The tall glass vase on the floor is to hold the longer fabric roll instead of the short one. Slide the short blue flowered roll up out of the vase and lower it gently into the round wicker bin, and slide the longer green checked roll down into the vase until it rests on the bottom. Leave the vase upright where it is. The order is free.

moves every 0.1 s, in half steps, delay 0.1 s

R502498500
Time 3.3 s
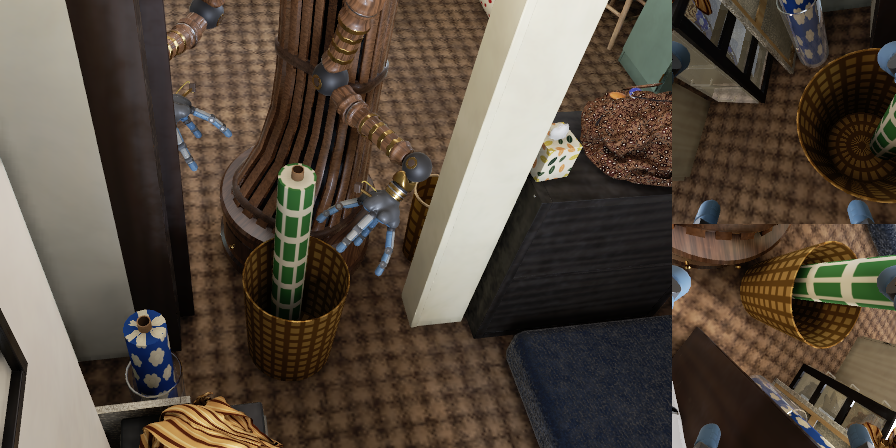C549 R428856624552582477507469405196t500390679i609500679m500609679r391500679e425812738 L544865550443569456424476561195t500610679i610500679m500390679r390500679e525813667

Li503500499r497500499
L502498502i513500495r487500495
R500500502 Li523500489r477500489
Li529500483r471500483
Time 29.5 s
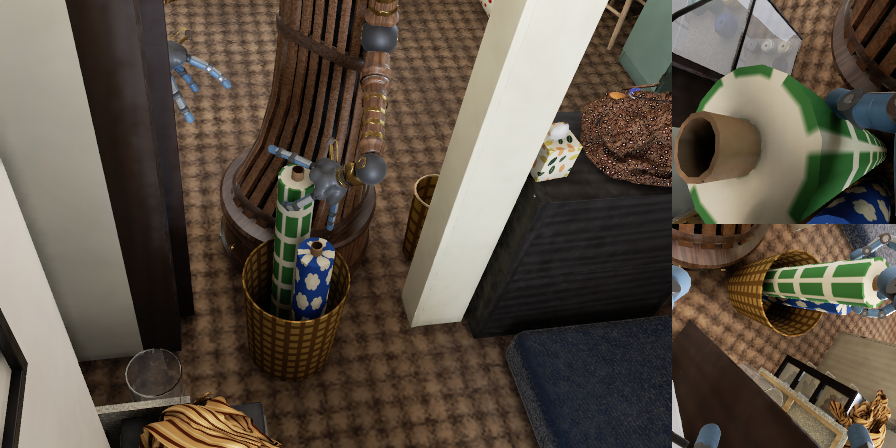C549 R427810624552582477507469405196t500390679i609500679m500609679r391500679e425767738 L505854587436570532545500589099t500560679i646500658m500441679r355500658e555771663

Lt500474492i492500506m501537487r508500506
Lt500473492i492500506m501538487r508500506
Li492500505r508500505
Li492500505r508500505
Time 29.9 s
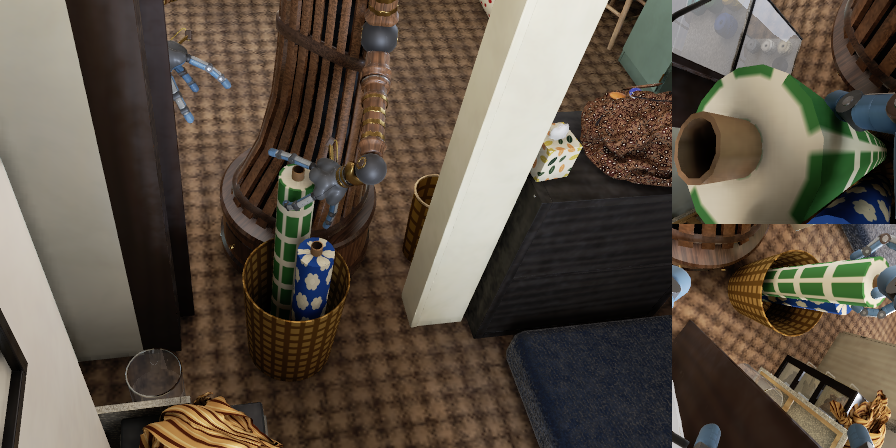C549 R427810624552582477507469405196t500390679i609500679m500609679r391500679e425767738 L505854587436570532545500589096t500558678i634500667m500443678r366500667e555771663

Li492500505r508500505
Li492500505r508500505
R502492502e500494500 L502492500i491500505r509500505e498494498
R502480502e500482500 L502480500i491500504r509500504e498482498
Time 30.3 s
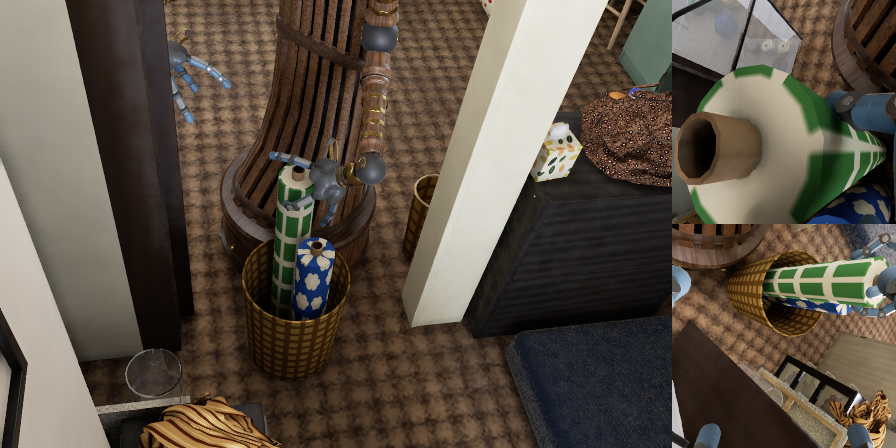C549 R427810624552582477507469405196t500390679i609500679m500609679r391500679e425766738 L505854587436570532545500589096t500558678i624500673m500443678r376500673e555770663

R502468502e500468498 L500466502i493500503r507500504e498468498
R502458502e500460498 L502454502e500460498
R502450502e502460496 L504440500m505538487e500458500
R500450502e502460496 L502440500e500460500
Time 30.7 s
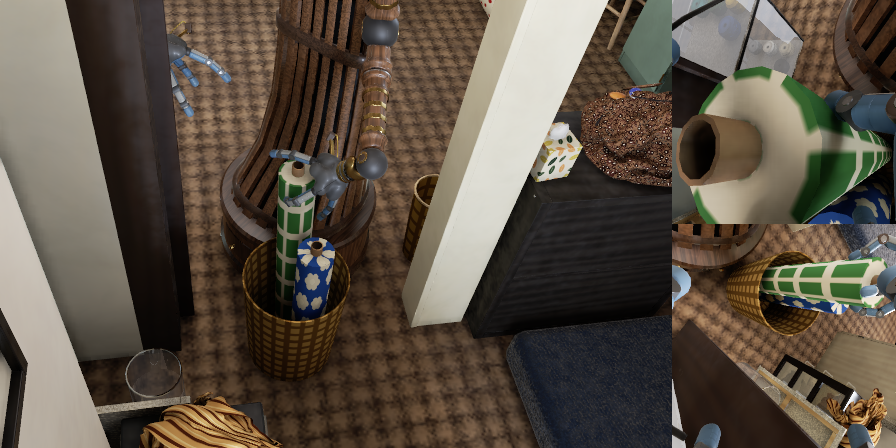C549 R428804624552582477507469405196t500390679i609500679m500609679r391500679e425761738 L505848588436570532545500589096t500558678i617500676m497443678r383500677e555764663

R500454502e500460496 L502448500e500460498
R502458502e500460498 L502454500e500460498
R502458500e500460498 L502456500e500460498
R502458502e500460498 L502456500e498460498
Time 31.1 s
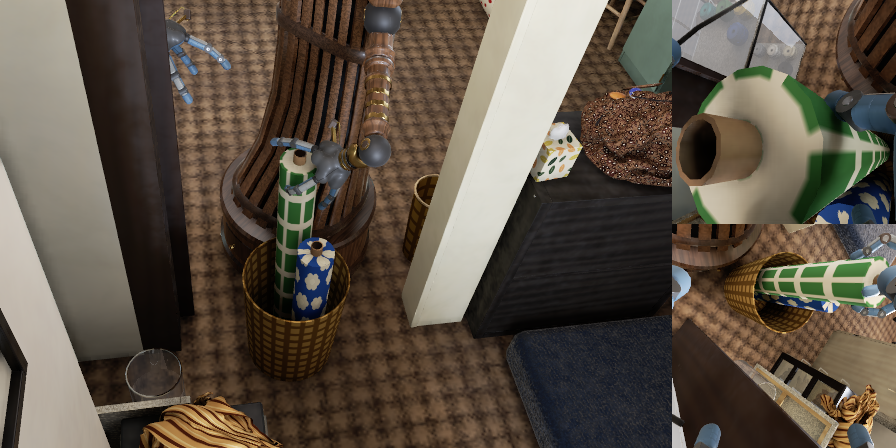C549 R428793624552582477507469405196t500390679i609500679m500609679r391500679e425752738 L505837587436570532545500589096t500558678i616500676m498443678r384500677e555755664

R502460502e502460498 L502456500e498460498
R500462502e502460498 L502456500e500460496
R500460502e500460498 L502454502e500460498
R502458502e500460498 L502454502e500460498
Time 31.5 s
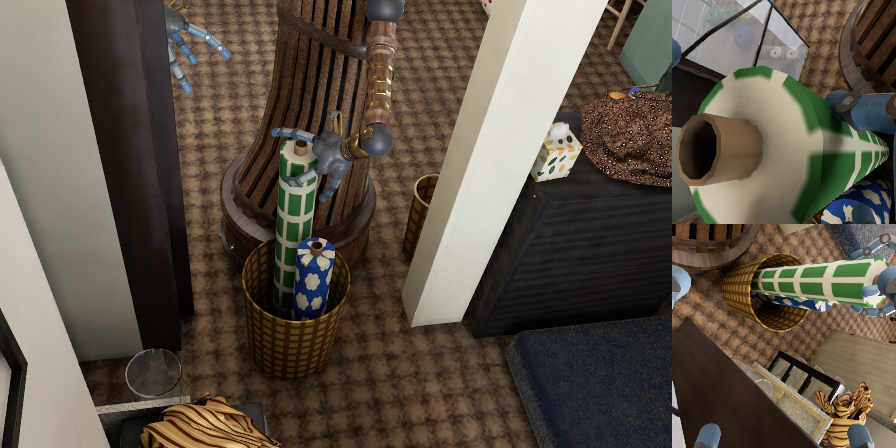C549 R428784624552582477507469405196t500390679i609500679m500609679r391500679e425743737 L505828587436570532545500589096t500558678i616500676m498443678r384500677e555746663

R502458502e500460498 L502456502m505538487e500460498
R502460502e500460498 L502458500e498460496
R502464502e500460500 L502462500e498460496
R500474502e500460502 L502470500e498462494
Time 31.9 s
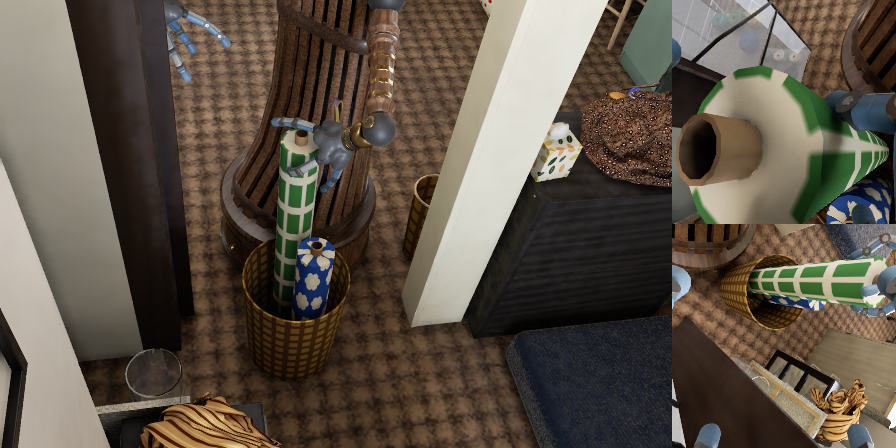C549 R428775624552582477507469405196t500390679i609500679m500609679r391500679e425733737 L505819587436570532545500589096t500558678i616500677m499443678r384500677e555737663

R500486502e500476500 L502482502e498478494
hold
hold
L502492500
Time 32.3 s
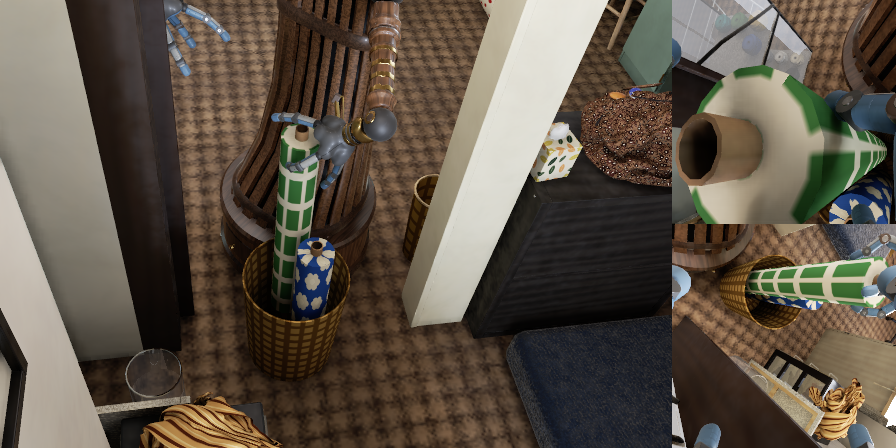C549 R427772624552582477507469405196t500390679i609500679m500609679r391500679e425728738 L505816587436570532545500589096t500558678i616500677m499443678r384500677e555732663

R502498502
hold
L502488502
L502478502
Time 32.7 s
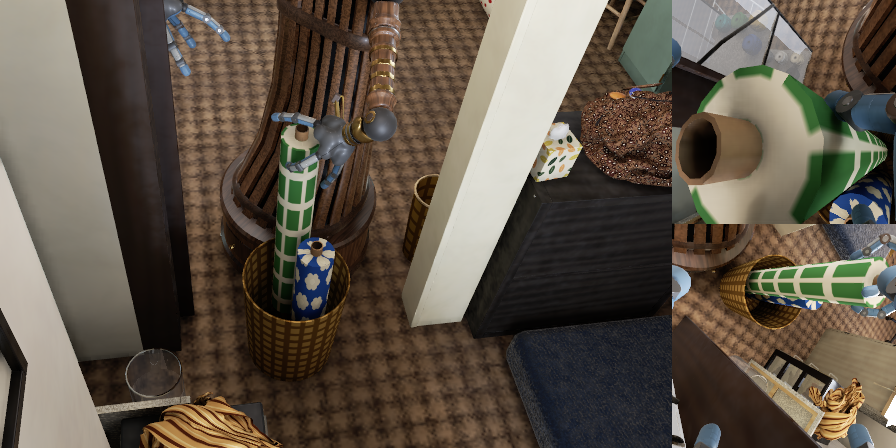C549 R428772624552582477507469405196t500390679i609500679m500609679r391500679e425728738 L505816587436570532545500589096t500558678i616500677m499443678r384500677e555732663

L502458500
L500436498500498502500
L496410496500496502500
L495388492500494500500m505539486
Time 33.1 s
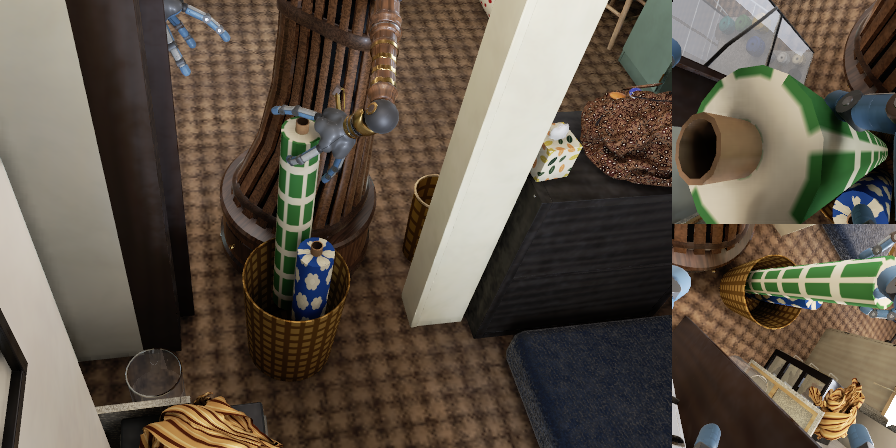C549 R428772624552582477507469405196t500390679i609500679m500609679r391500679e425728738 L505808587436570532545500589096t500558678i616500677m499443678r384500677e556731665

L491376487500494500500
L487374483502492502500
L480372477502488504500
L474370470500486504500
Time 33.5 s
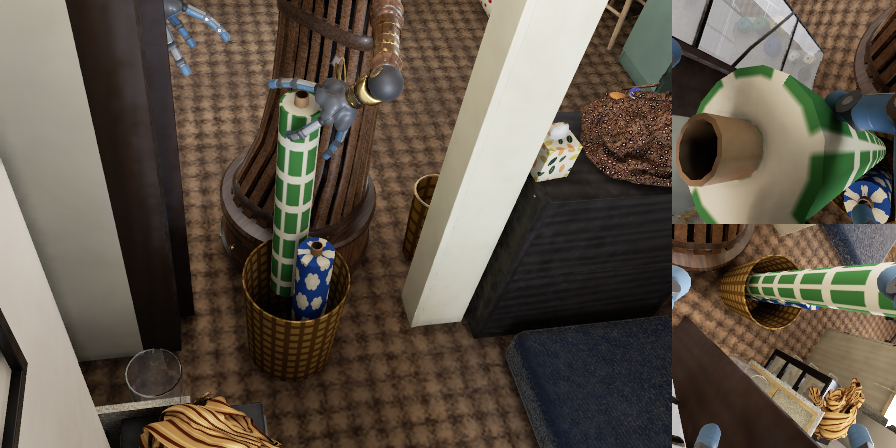C549 R427772624552582477507469405196t500390679i609500679m500609679r391500679e425728738 L502779583434570527538500592096t500558678i616500677m500443678r384500677e555731668

L466370464500482502500
L459372455500480502500
L450376446500476504500
L440382438500472504500
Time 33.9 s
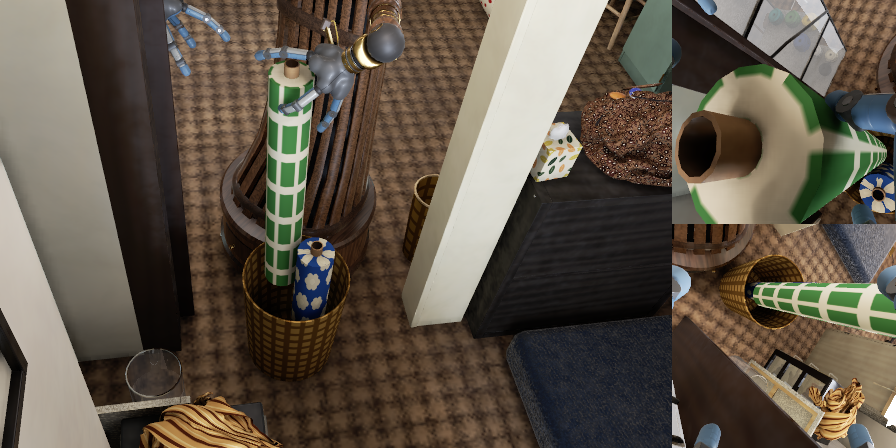C549 R428772624552582477507469405196t500390679i609500679m500609679r391500679e425728738 L495754575432571518526500597096t500558678i616500677m500443678r384500677e554732662

L431396429500470502500
L423416420500470502500
L416442412500468504500
L410464407498468504500
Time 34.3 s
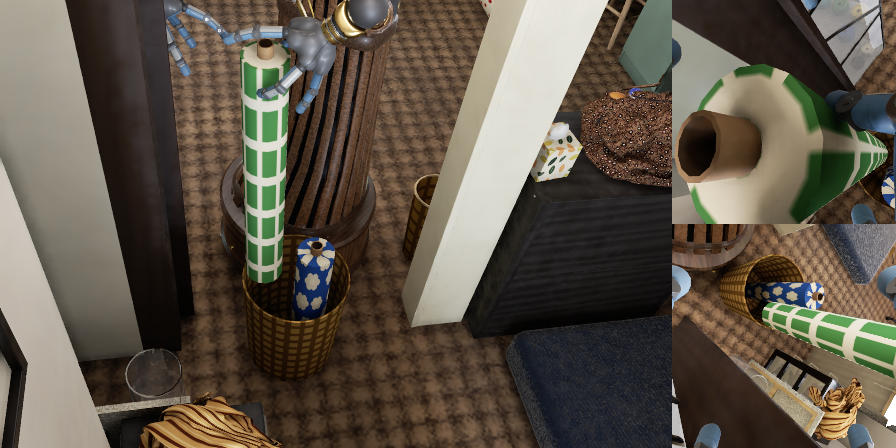C549 R427772624552582477507469405196t500390679i609500679m500609679r391500679e425728738 L479732559429571503504499600096t500558678i616500677m500443678r384500677e549734645

L407482403498468502500
L407492401498468502500
L407496401496472502500
L407496401496474502500
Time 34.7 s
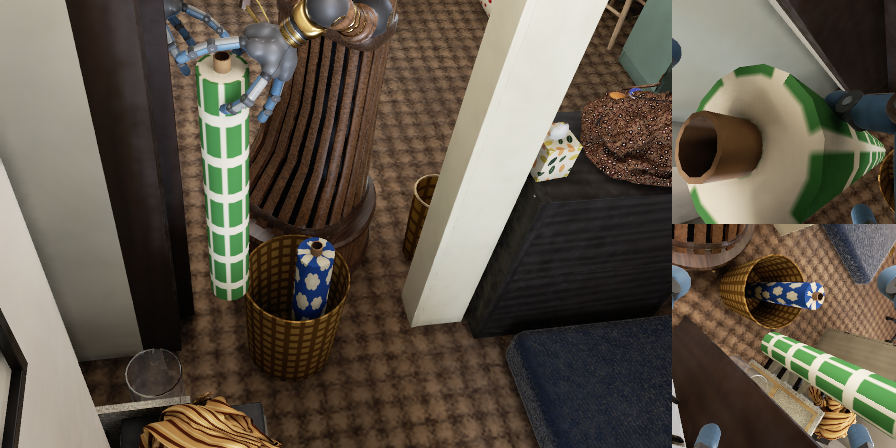C549 R427772624552582477507469405196t500390679i609500679m500609679r391500679e425728738 L458728536430570487480498598096t500558678i616500677m501443678r384500677e542733628

L411494403496476502500
L416494410496480502500
L424496416498482502500
L429496423498486502500
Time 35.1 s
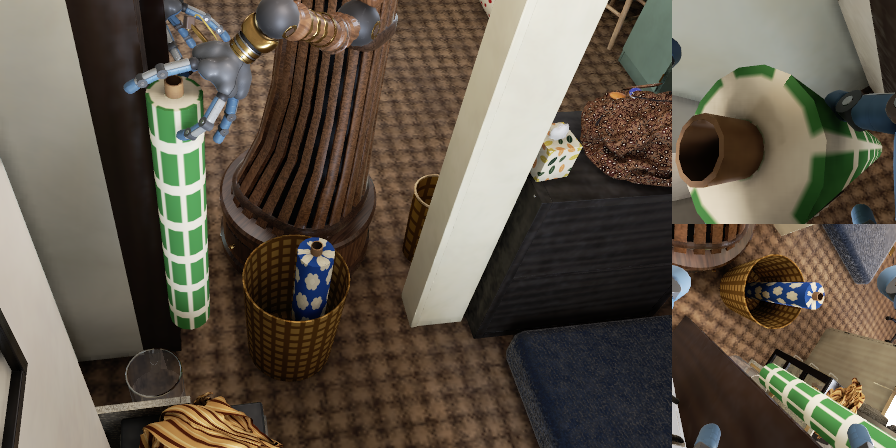C549 R427772624552582477507469405196t500390679i609500679m500609679r391500679e425728738 L437728514433570475464499593096t500558678i616500677m501443678r384500677e532728611

L439496433496488502500
L448496442496490500500e470472448
L457506451498494500500
L467522460498496502500m502538487
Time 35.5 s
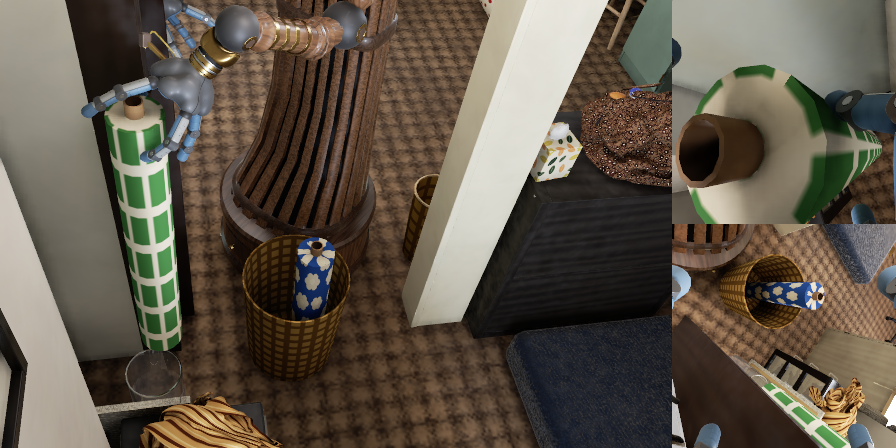C549 R427772624552582477507469405196t500390679i609500679m500609679r391500679e425728739 L422728499436570469456499590096t500558678i616500677m501443678r384500677e524721598

L474546470498496502500
L482566475
L487574481498498500500
L493574489498498500500
